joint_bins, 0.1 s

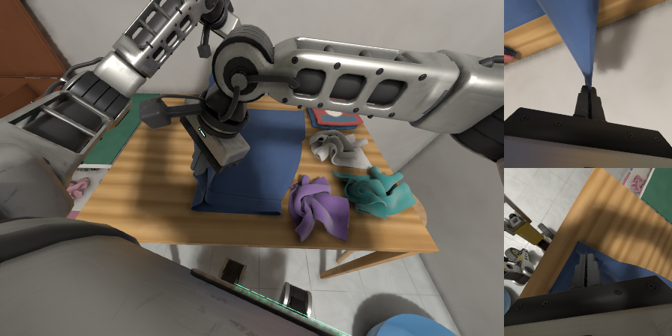R joints 92 -4 -85 99 -85 67 -49, 268 195 166, -15 45 -88, 49 81 33, 2. L joints 72 38 -46 81 35 -77 10, 677 307 262, 79 14 -60, 11 93 36, 3. Torso joints 320. Base. Head 20 52. Camera 111 26 426, 58 21 -79, 34 -94 0

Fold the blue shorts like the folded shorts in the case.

128 126 128 126 129 128 126 0 127 131 129 130 127 126 128 11 128 128 128 126 128 128
